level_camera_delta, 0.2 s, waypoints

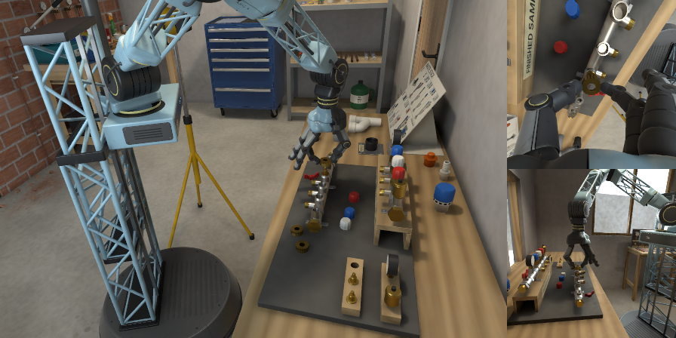R 192 575 1027, 0 100 0, -100 0 -5, 31, tips 0 -28 176, 30 95 176, 0 26 178, -30 103 173. Base. Camera 733, -3 51 86, 100 7 0

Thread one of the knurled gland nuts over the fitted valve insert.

R500512502500500500485t500508498i500500500m500488497r500505497 B500500500
